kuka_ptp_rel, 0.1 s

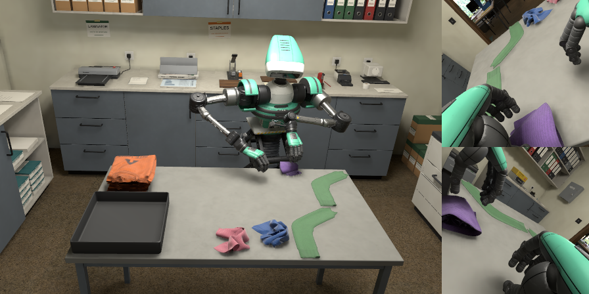R joints 87 87 -98 116 127 -21 -54, 487 -243 55, 26 28 -93, 62 69 38, 21, tips 15 29 124, 21 65 125, 4 65 125, -13 65 122, -28 68 110. L joints 79 17 -81 115 32 -98 84, 447 -70 81, 7 -1 -100, -99 7 -7, 49, tips 15 -15 125, 21 -79 125, 4 -79 125, -13 -80 122, -28 -82 109. Torso joints 216. Base. Camera 2092 -903 1012, -87 23 -44, 25 97 3

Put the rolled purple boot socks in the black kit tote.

R: GRIP(20.8)
L: PTP_REL {A1 -0.44, A2 0.03, A3 -0.17, A4 1.73, A5 -0.35, A6 -1.37, A7 0.92}
L: GRIP(52.5)
L: SET_thumb({thumb_x 0.0, thumb_y 1.2, thumb_z 0.0})
L: SET_middle({middle_x 0.0, middle_y -1.1, middle_z 0.0})
L: SET_ring({ring_x 0.0, ring_y -1.6, ring_z 0.0})
